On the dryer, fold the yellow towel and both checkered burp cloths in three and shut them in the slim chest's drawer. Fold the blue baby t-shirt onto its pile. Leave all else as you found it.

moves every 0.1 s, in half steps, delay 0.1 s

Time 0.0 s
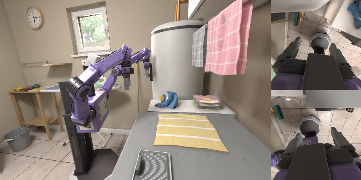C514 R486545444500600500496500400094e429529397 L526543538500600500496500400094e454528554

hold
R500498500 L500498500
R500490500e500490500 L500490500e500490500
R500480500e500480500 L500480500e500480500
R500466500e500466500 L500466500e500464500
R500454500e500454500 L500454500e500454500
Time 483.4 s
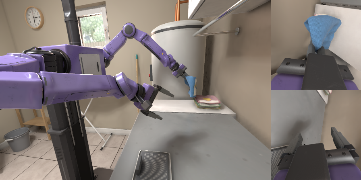C514 R529549371579552532548414518094e427505296 L601544466574565483437576514010e496456475

R500484529503484490500 L602500486492500464500
R500484527503484490500 L603508484492500464500
R501484525503484490500 L603514482494500465500
R499484525505484491500 L601520481493500467500
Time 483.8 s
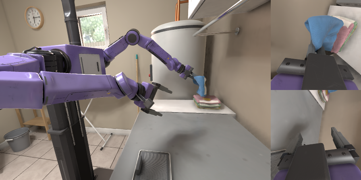C514 R529547375579548539543412521094e427505296 L616544464584551481451586511010e502471466

R500486523505486491500 L588520484494500471500
R499490518504490493500 L571518485495500476500
L546512492
R500496506 L524506497
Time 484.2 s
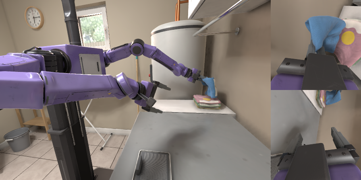C514 R529545379578543546537410522094e427505297 L630547461591537479464593508010e507486466

R499498502501498498500
hold
L500498500499500498500
hold
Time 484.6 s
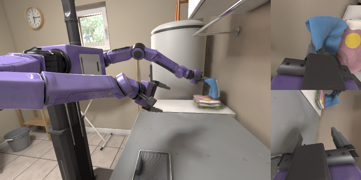C514 R529545379578542547536409522094e427505297 L631547461591535479466594508010e507488466

hold
hold
hold
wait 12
L511498497499500496500
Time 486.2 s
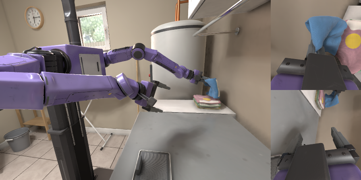C514 R529545379578542547536409522094e427505297 L631547461591535479466594507010e507488466

L523498494498500491500
L538500492498500487500
L545504490497500482500
L542506491496500478500
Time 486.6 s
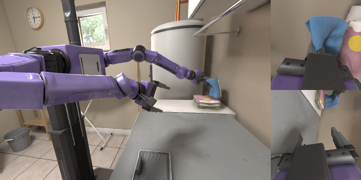C514 R529545379578542547536409522094e427505297 L636547460593529479472596507010e509495468

L533510493495500476500
L518518495495502480500
L507524498496502484500
L498530499
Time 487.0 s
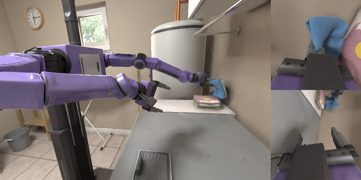C514 R529545379578542547536409522094e427505297 L640549459595520478481598505010e509507472

L494530500
L493522502
L496512501499500498500
hold
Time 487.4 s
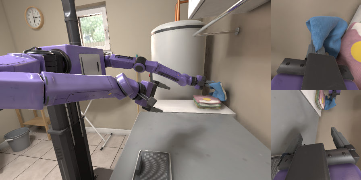C514 R529545379578542547536409522094e427505297 L639553459596517477483598504010e509511473

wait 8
L500500500
L499500498502500499500
L497500495507500498500
L496498493513502498500
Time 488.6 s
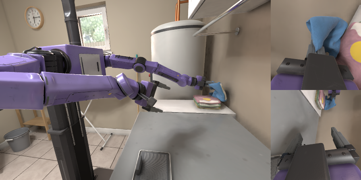C514 R529545379578542547536409522094e427505297 L639554459596517478484599504010e509511473

L493496490520504495500
L491498489523504494500
L486500492520504495500
L480502498516502496500
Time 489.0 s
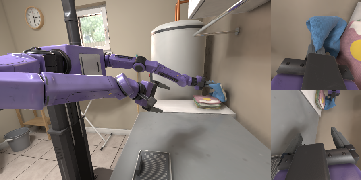C514 R529545379578542547536409522094e427505297 L638553458596517478486598515010e508509470

L470504504508502500500
L464504508
L460508509501500502500
L459508511499500504500
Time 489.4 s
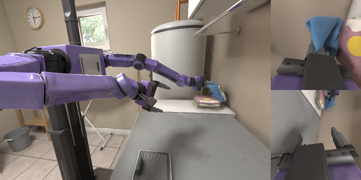C514 R529545379578542547536409522094e427505297 L633554458596518477486597519010e507503464

L461512512497498503500
L466514511496498505500
L472512511e495478488
L481510509
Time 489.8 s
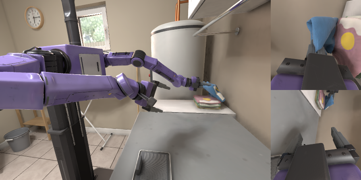C514 R529545379578542547536409522094e427505297 L627556460595520478483597517010e506499460

hold
L495502503
L498502501
hold
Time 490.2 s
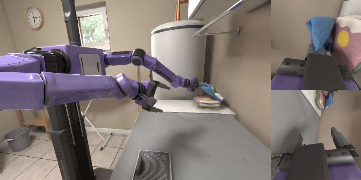C514 R529545379578542547536409522094e427505297 L626557461595521478483597517010e506498460

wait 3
L500492500492500500500
L502482501482498499500
L506468502469496499500
L508458502459494498500
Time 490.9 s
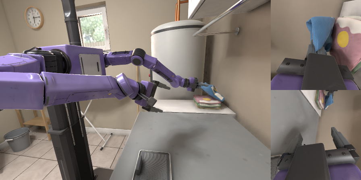C514 R529545379578542547536409522094e427505297 L626555461596519478483598510010e506497460

L506456502450492500500
L504460501446492501500
L501464502445492503500
L501470504445494503500
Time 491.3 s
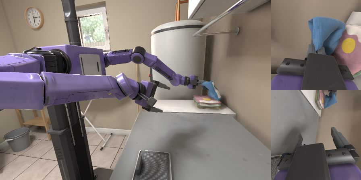C514 R529545379578542547536409522094e427505297 L627550461596514477483598488010e506493462

L501472504445494503500
L501476504445494503500
L501478504444494505500
L501480504444496505500
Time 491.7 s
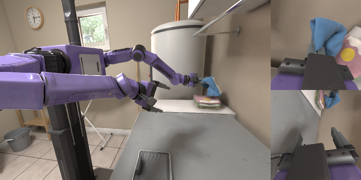C514 R529545379578542547536409522094e427505297 L627546462597509477483590460010e507490465

L501482504444496507500
L501484504446498507500
L501484502445498509500
L501486502447498510500
